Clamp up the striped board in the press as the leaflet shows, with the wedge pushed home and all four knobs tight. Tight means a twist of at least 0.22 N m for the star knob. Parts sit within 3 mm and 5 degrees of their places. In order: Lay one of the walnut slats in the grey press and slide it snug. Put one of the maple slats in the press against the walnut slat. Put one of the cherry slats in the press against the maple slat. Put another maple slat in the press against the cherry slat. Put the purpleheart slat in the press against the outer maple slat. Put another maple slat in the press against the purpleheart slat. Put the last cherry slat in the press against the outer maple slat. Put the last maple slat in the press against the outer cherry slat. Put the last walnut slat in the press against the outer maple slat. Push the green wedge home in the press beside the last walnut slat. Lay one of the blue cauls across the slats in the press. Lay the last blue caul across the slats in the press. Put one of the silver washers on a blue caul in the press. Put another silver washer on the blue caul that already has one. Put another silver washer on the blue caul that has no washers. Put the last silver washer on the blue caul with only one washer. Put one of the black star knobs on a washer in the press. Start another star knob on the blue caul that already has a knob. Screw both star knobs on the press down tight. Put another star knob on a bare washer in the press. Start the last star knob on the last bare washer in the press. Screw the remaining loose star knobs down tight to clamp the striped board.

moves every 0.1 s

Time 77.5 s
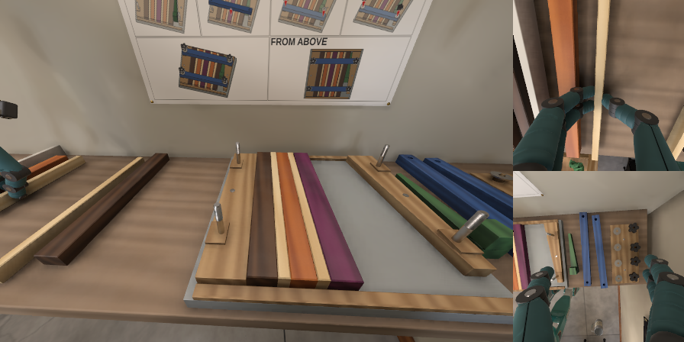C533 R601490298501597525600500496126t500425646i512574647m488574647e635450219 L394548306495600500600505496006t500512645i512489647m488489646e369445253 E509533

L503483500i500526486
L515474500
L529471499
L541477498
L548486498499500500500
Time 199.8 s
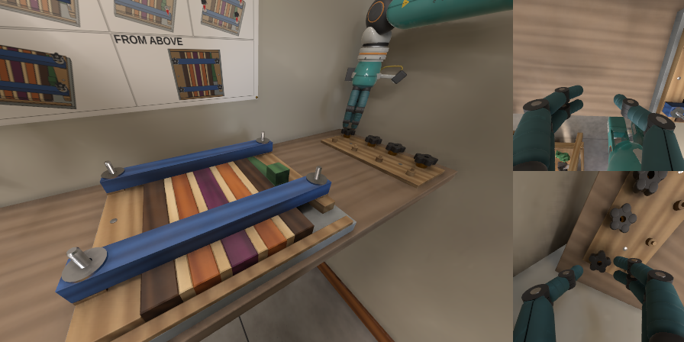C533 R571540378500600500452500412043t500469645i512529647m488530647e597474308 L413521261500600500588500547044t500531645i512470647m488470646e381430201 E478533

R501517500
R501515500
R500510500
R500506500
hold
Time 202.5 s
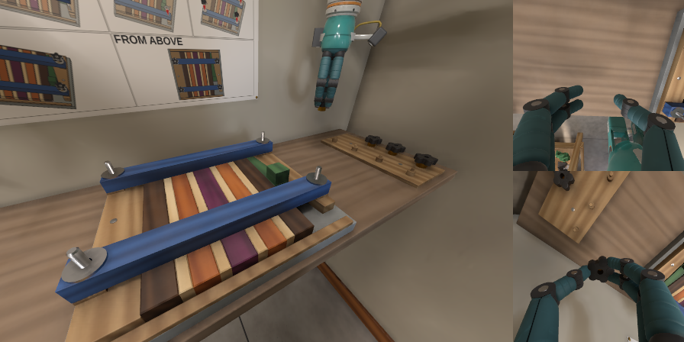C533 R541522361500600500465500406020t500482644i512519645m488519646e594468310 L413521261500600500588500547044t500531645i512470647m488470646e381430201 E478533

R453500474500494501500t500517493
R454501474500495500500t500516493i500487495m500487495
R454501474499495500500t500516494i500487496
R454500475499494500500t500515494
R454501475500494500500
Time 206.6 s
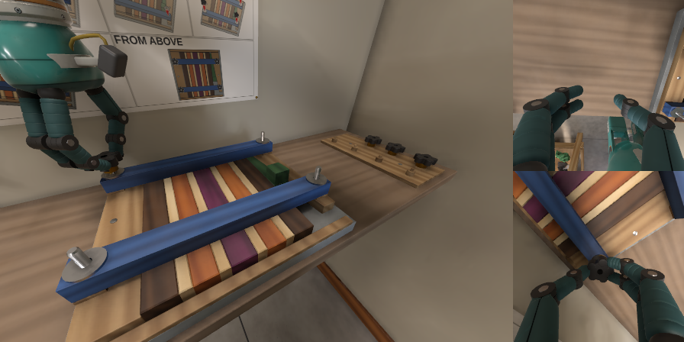C533 R445531307500600499488499401021t500481644i512519646m488519646e520474303 L413521261500600500588500547044t500531645i512470647m488470646e381430201 E478533

R500502501500548499500t500508497
R499502501500553500500t500510497i500492498m500492498
R499502501500551500500t500512496i500491497m500491497
R499502501500533500500
hold
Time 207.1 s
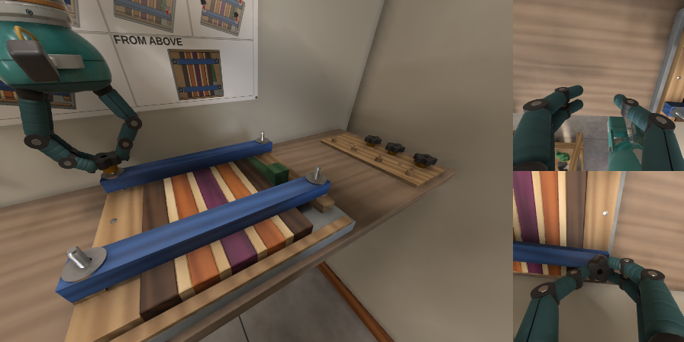C533 R446531307500600499420500440020t500481644i512518645m488518645e520476303 L413521261500600500588500547044t500531645i512470647m488470646e381430201 E478533

R499501502500503500500t500511496m500492498
hold
hold
R498502502501500500500t500509497i500494498m500494498
Rt500503499i500498499m500498499
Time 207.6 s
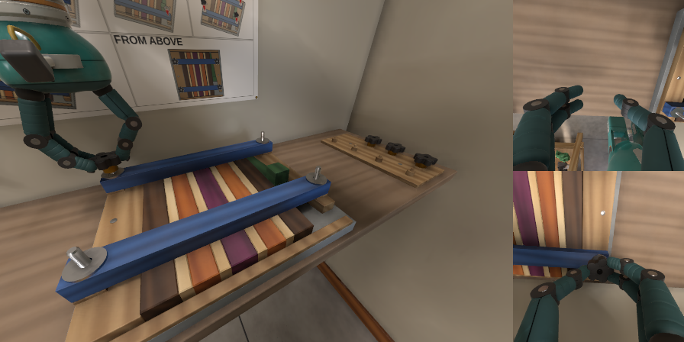C533 R446531307501600499419500442021t500480644i512519645m488518646e519476303 L413521261500600500588500547044t500531645i512470647m488470646e381430201 E478533

Rt500499500i500501500m500501500
Rt500498500i500502500m500502500
R499501502t500497500i500504500m500504500
Rt500496500i500505500m500505500
Rt500491500i500510501m500510501
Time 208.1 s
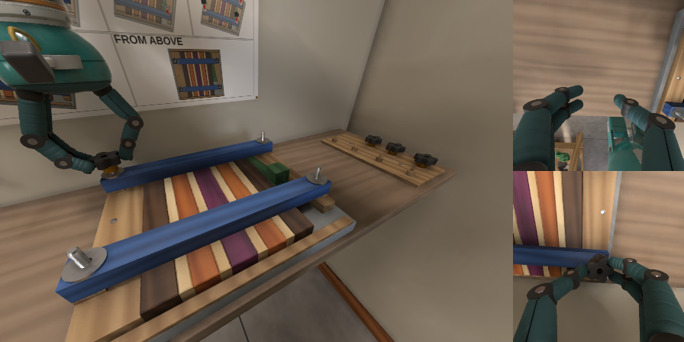C533 R446531307500600499419500442028t500476645i512522645m488522645e520475303 L413521261500600500588500547044t500531645i512470647m488470646e381430201 E478533

Rt500492501i500510501m500509501
Rt500495501i500509501m500506501
Ri500503501
R500499499i500499500
R500492499i500498500
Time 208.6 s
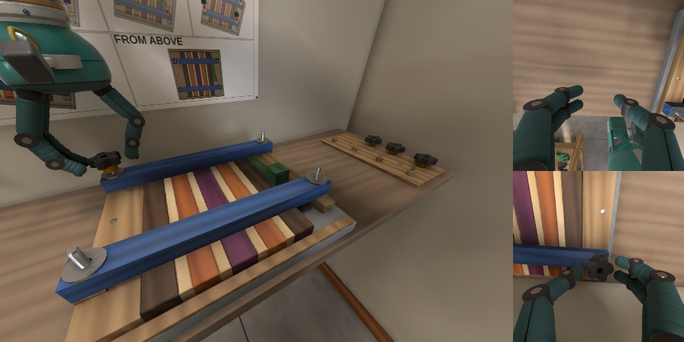C533 R445531307500600499419500442044t500469646i512531647m488530647e520475303 L413521261500600500588500547044t500531645i512470647m488470646e381430201 E478533

R502484501500499500500
R512481505500493500500
R524484510500485500500
R537491514500478500500
R546497518500473500500e544505519
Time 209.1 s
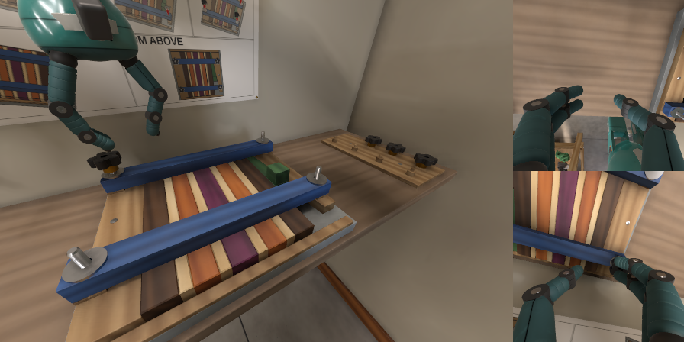C533 R458523312500600500436500423044t500469646i512530647m488530647e529472308 L413521261500600500588500547044t500531645i512470647m488470646e381430201 E478533

R550500520500470499500
R550501520500470499500 L500500501500499500500
R550500519500470500500 L503500504500493500500
R550500519500469500500 L507500509500485500500
R549501520500470499500 L512500516500473500500
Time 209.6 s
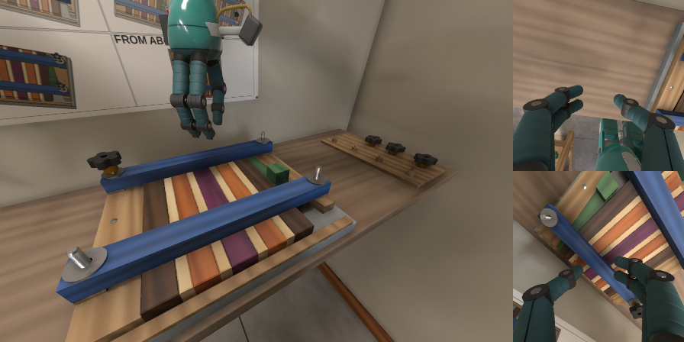C533 R485523323500600500487500401044t500469646i512530647m488530647e556473315 L415521264500600500579500561044t500531645i512470647m488470646e382430204 E478533

R549502520500470499500 L516501523500462500500
R550501520500469499500 L518501526500456499500e515492534
R549502519500470500500 L519501527500454499500e517491533
R550502519500470500500 L520500527500453500500e519491533
R549502520500469500500 L520501527500453500500e520493532
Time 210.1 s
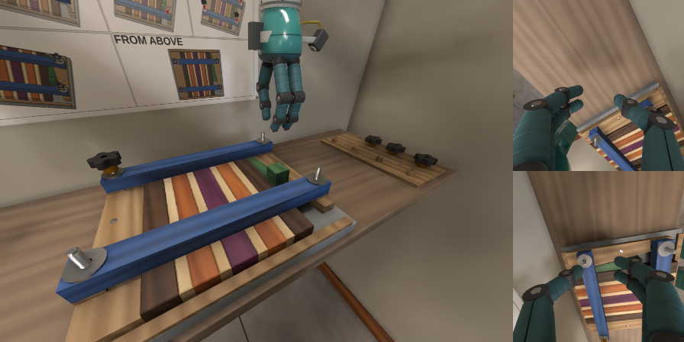C533 R511524334500600500542500409044t500469646i512530647m488530647e581471314 L425521278500600500509500600044t500531645i512470647m488470646e390426221 E478533

R549503520500469499500 L519501527500453499500e521494530
R549502520500470499500 L519501528500453499500
R549503519500470500500 L519501527500454499500
R550502520501469500500 L520501527500453500500
R550502520501469500500 L520501527500453500500
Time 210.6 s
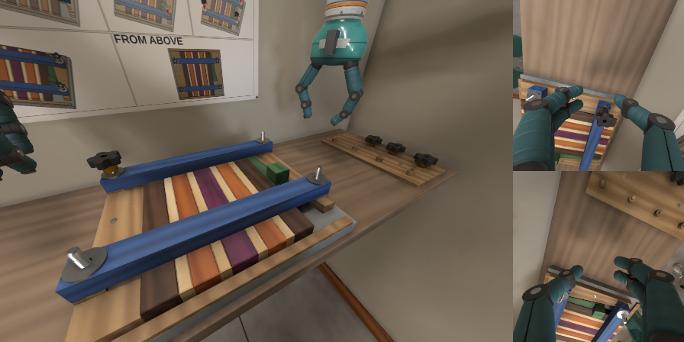C533 R538525344500600500585500447044t500469646i512530647m488530647e601469307 L435522293500600500429500571044t500531645i512470647m488470646e402424237 E478533

R550503519500469500500 L520501527500453500500
R550503520500469500500 L519501526500454499500
R549504520501469500500 L517500525501458499500e528497519
R548508519501469499500 L513500519501468500500
R548512519501469499500 L509500512500478500500
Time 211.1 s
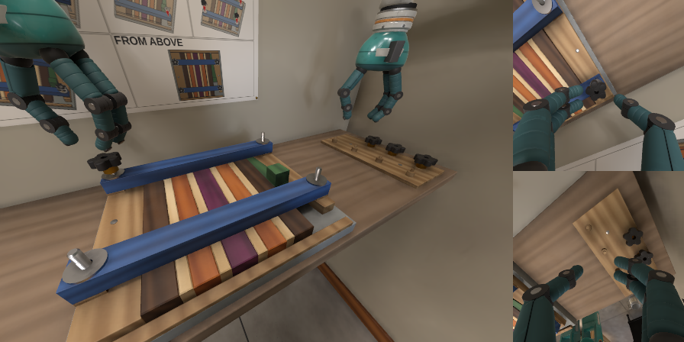C533 R562528354500600500600500496044t500469646i512530647m488530647e613466299 L443522305500600500400500509044t500531645i512470647m488470646e416423248 E478533

R544520517500470500500 L504502505500490500500
R539523516500471500500 L500500502500497500500
R530520512501477499500
R519514508501485499500 L500500500
R509507504501492500500
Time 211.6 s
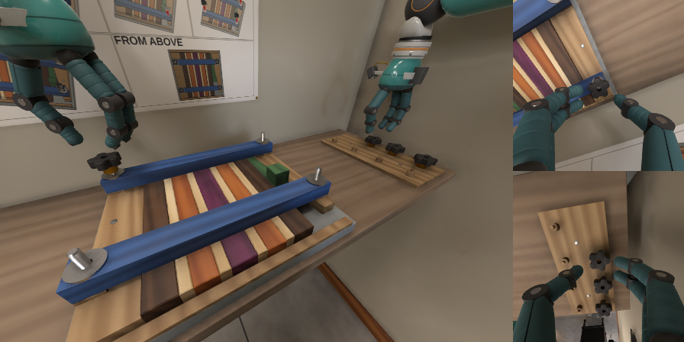C533 R581538362500600500591500541044t500469646i512530647m488530647e616469296 L444522306500600500400500499044t500531645i512470647m488470646e418423249 E478533

hold
hold
hold
hold
R498508500
R497516500
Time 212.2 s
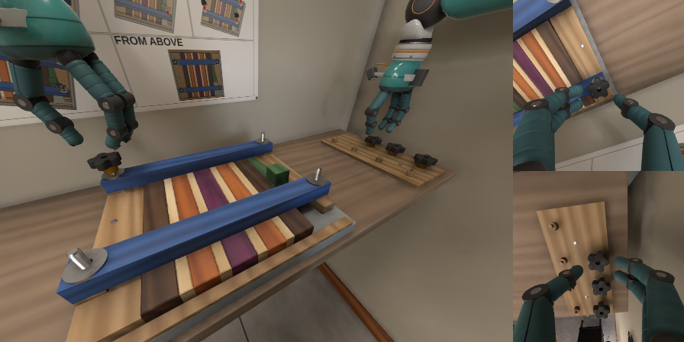C533 R581540362500600500591500542044t500469646i512530647m488530647e616470296 L444523306500600500400500500044t500531645i512470647m488470646e418423249 E478533

R498519500
R500516501
R500510500
R499504499500499500500
hold
